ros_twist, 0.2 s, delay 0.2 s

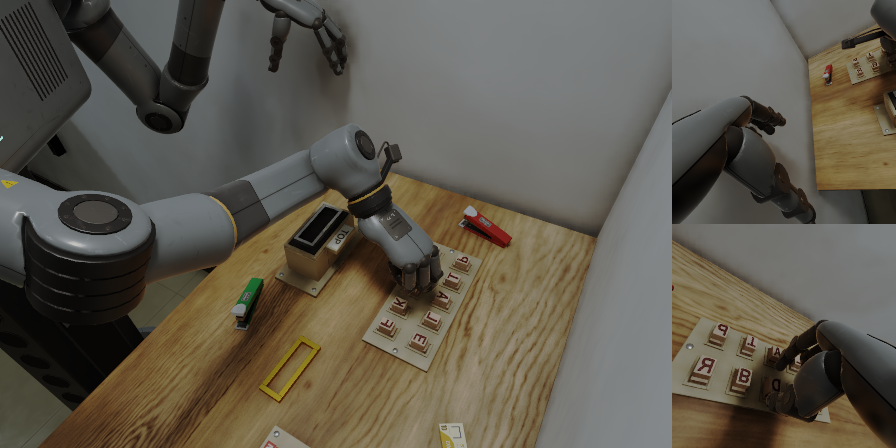R 641 -45 38, 6 -3 -100, 73 -68 7, 16, tips 17 24 124, 26 69 125, 6 44 75, -13 40 67. L 445 274 231, 0 0 -100, -100 0 0, 96, tips 17 13 122, 29 -106 123, 6 -107 125, -18 -107 121. Base. Camera 611 -489 605, -13 70 -71, 99 11 -6

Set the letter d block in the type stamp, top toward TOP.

right_twist: {linear: {x: -0.003, y: 0.000, z: -0.009}, angular: {x: -0.01, y: 0.01, z: -0.01}}
right_gripper: {position: 0.007}
right_thumb: {thumb_x: 0.000, thumb_y: 0.010, thumb_z: 0.000}
right_index: {index_x: 0.000, index_y: -0.012, index_z: 0.000}
right_middle: {middle_x: 0.000, middle_y: 0.000, middle_z: 0.000}
right_ring: {ring_x: 0.000, ring_y: 0.000, ring_z: 0.000}
left_twist: {linear: {x: 0.000, y: 0.000, z: 0.000}, angular: {x: 0.00, y: 0.00, z: 0.00}}
left_gripper: {position: 0.096}
left_thumb: {thumb_x: 0.000, thumb_y: 0.000, thumb_z: 0.000}
left_index: {index_x: 0.000, index_y: 0.000, index_z: 0.000}
left_middle: {middle_x: 0.000, middle_y: 0.000, middle_z: 0.000}
left_ring: {ring_x: 0.000, ring_y: 0.000, ring_z: 0.000}
cmd_vel: {linear: {x: 0.000, y: 0.000}, angular: {z: 0.00}}
